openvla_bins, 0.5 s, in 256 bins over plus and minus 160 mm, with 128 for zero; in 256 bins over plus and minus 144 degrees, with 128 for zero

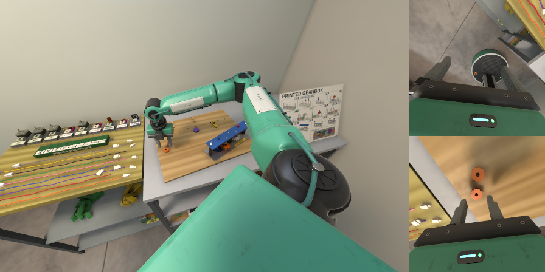R -201 44 691, -1 73 69, 100 -6 7, 43. L -553 198 245, 0 72 69, 70 -50 52, 110. Base. Head -46 44. Camera 581, 0 -72 -70

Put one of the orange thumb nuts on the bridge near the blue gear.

128 134 135 128 128 128 100 128 128 128 128 128 128 255 128 128 128 128 128
